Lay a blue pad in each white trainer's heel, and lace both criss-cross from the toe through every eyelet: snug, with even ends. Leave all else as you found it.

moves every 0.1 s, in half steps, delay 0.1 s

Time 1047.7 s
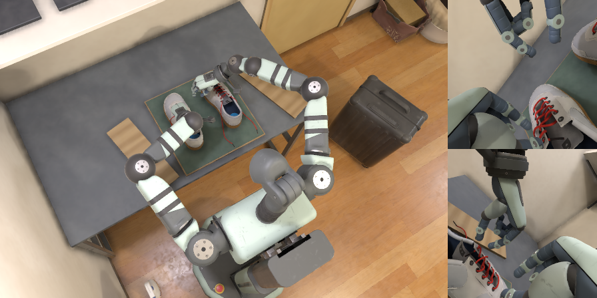C569 R498829426471595489408469477009t512524605i513555605m506537562r492533555e596778405 L484838408494600507547509412006t513474605i513448605m506463562r492466556e458776334

L516508503490494515500e558482530
L506510499495496506500
hold
hold
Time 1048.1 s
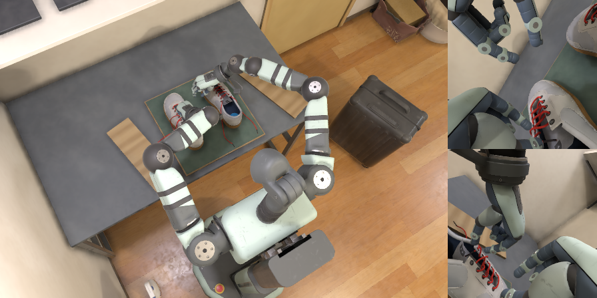C569 R499829426471595489408469477009t512524605i513555605m506537562r492533555e596778405 L487840409485599499549507413006t513473605i513448605m506463562r492466556e470770340

hold
L501498498
L501500498499502502500t500498500i500502500
L501502498498502506500t500494498i501506498m500500499r500500499e516494506
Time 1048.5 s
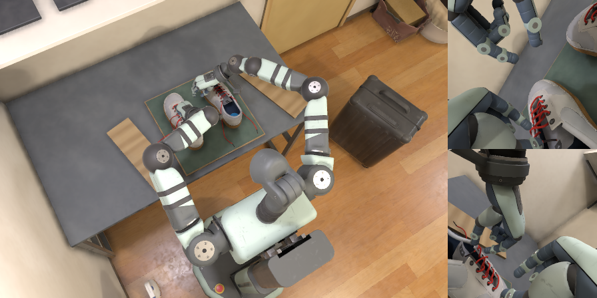C569 R498829426471595489408469477009t512524605i513555605m506537562r492533555e596778405 L487840409485599499549507413005t513473605i513448605m506463562r492466556e471770340

L503504497493504512500t500498500i500502500m500501500r499500500e532488511
L506506499489506520500t500498499i500502499r500500499e550486518
L507510501485508524500t500497499i500503499m500500498r500500498e565488522
L508512499483508527500t500501500i500499500m499500500r501500500e575492523
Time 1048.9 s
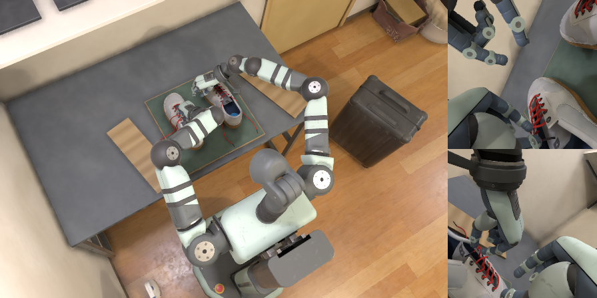C569 R498829426471595489408469477009t512524605i513555605m506537562r492533555e596778405 L487841409474596494545506411000t513470604i513451605m506464562r491466555e476768342

L507512498484508526500t500499500i500501500e572496520
L504512498487506523500t500498500i500502500m500500498r500500499e560504518
L498512499492504516500r500500497e537510512
L494518495t500502501i500497501m500500501r500500501
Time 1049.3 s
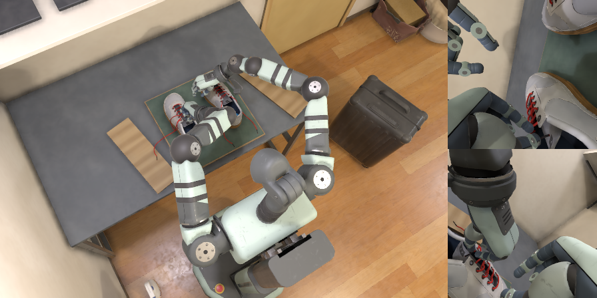C569 R499829426470595489408469477009t512524605i513555605m506537562r492533555e596778405 L488844409458589485540504408000t513468603i514453604m505464560r492466554e491766346

L491516498m500500502r500500502
L492510501500500500500
L492508501m500500501
L494510498t500501500
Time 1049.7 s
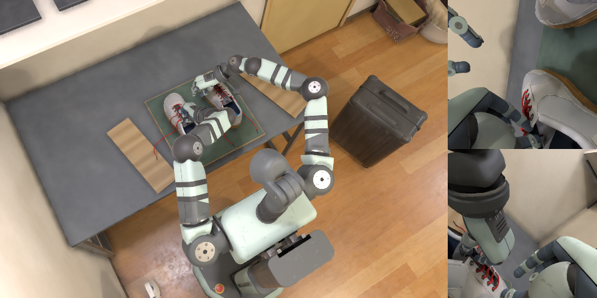C569 R498829426471595489408469477009t512524605i513555605m506537562r492533555e596778405 L487847410456588485539504408001t513470604i514450605m505463562r492466555e492769347

L494512495
L495512493
L495508493
hold
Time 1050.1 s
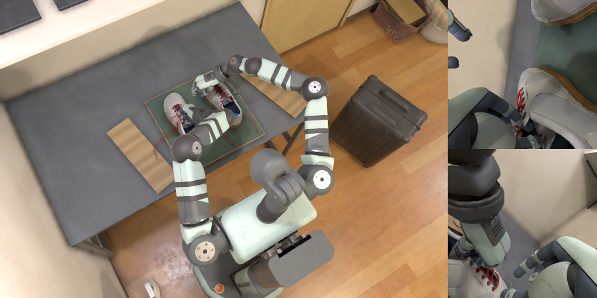C569 R498829426471595489408469477009t512524605i513555605m506537562r492533555e596778405 L486850409456588485539504408001t513471604i514450605m505464562r492466555e491770348

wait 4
L498498496
hold
hold
hold
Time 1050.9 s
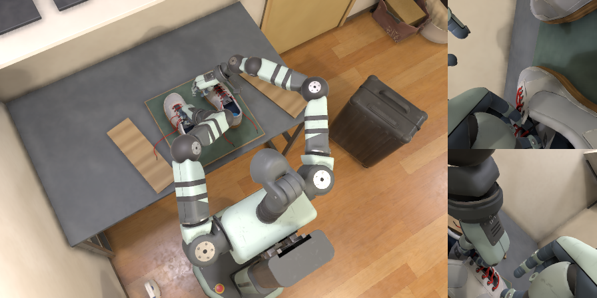C569 R498829426471595489408469477009t512524605i513555605m506537562r492533555e596778405 L485850409456588485539504408001t513471604i514450605m505464562r492466555e491770347

hold
Lt500497500i500503500
L498500499t500495500i500505500
Li500505500
L498500496t500495500i501505500
L501498496500502497500t500496500i501505499
L500496497502502491500t500495500i501506499
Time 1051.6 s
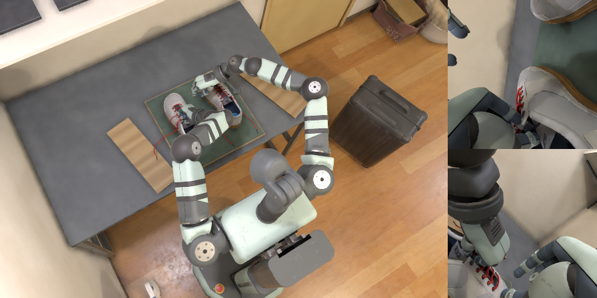C569 R498829426471595489408469477009t512524605i513555605m506537562r492533555e596778405 L485850409456588485539504408000t513467605i514454606m505464562r492466555e491770348

L501492498504506485500t500494499i501506498
L503490497509510479500t500495498
L503488497512512473500t501490497i501510497m500500498r500500498
L501488496513514469500m500500497
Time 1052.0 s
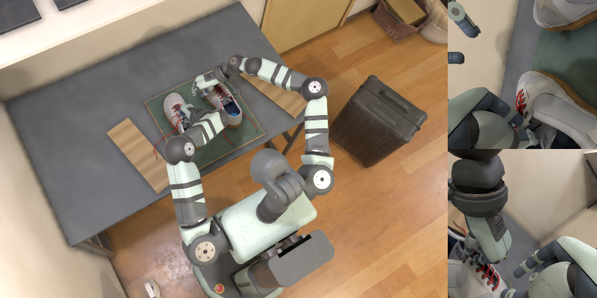C569 R498829426471595488408469477009t512524605i513555605m506537562r492533555e596778405 L486849409463592489536503407000t512466605i514455606m505464562r492466555e484767345

L499488494514516465500t501490497r500500497
L498488496514514465500m500500497
L498488496517512464500m500500497r500500498
L501490496518510466500r500500498e422524453
